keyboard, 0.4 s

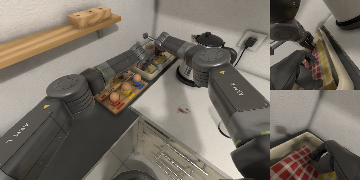R 151 454 737, -12 95 28, 42 -21 88, 0, tips 16 42 123, 23 56 125, 6 53 124, -10 41 64, -21 39 57. L 71 445 587, -6 94 33, -54 24 -81, 50, tips 15 -14 124, 24 -79 126, 6 -79 125, -10 -40 66, -22 -39 60. Base. Head -11 46. Camera 475, 1 75 66, 100 -1 0

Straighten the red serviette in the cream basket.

R> z3 L> a4 w1 j1
